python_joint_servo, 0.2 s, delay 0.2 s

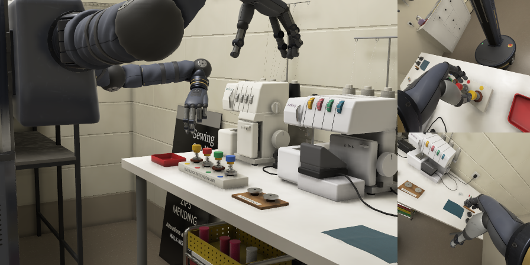R joints 93 91 -53 129 92 -92 39, 380 -362 1138, 0 0 -100, 100 0 0, 96, tips 15 -12 123, 21 106 124, 4 106 125, -13 107 122, -28 104 102. L joints 64 44 -53 62 101 -108 -105, 535 320 887, 0 0 -100, 56 83 0, 36, tips 15 -21 124, 24 -72 125, 6 -72 125, -10 -40 66, -22 -39 60. Torso joints 657. Base. Camera -169 -1252 1134, 42 90 -15, 91 -42 1
right.servo_j([1.624, 1.587, -0.924, 2.259, 1.612, -1.608, 0.676])
right.gripper.move(0.096)
right.move_thumb(0.015, -0.012, 0.123)
right.move_index(0.021, 0.106, 0.124)
right.move_middle(0.004, 0.106, 0.125)
right.move_ring(-0.013, 0.107, 0.122)
right.move_little(-0.028, 0.104, 0.102)
left.servo_j([1.108, 0.759, -0.928, 1.089, 1.759, -1.892, -1.825])
left.gripper.move(0.036)
left.move_thumb(0.015, -0.021, 0.124)
left.move_index(0.024, -0.072, 0.125)
left.move_middle(0.006, -0.072, 0.125)
left.move_ring(-0.010, -0.040, 0.066)
left.move_little(-0.022, -0.039, 0.060)
torso.move(0.657)
base.move(0.000, 0.000, 0.000)

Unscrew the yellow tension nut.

right.servo_j([1.625, 1.585, -0.923, 2.257, 1.612, -1.611, 0.676])
left.servo_j([1.237, 0.632, -1.147, 0.841, 1.744, -1.961, -2.181])
left.gripper.move(0.035)
left.move_thumb(0.015, -0.022, 0.124)
left.move_index(0.024, -0.071, 0.125)
left.move_middle(0.006, -0.071, 0.125)
left.move_little(-0.021, -0.039, 0.060)
